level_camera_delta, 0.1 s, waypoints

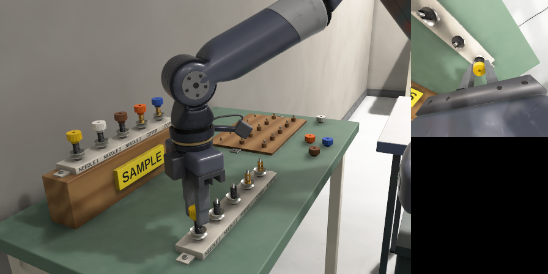R -32 345 575, 0 100 0, 52 0 -86, 25. Base. Camera 410, -2 35 94, 100 5 0

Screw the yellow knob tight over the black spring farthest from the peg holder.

R500500500500499500510 B500500500
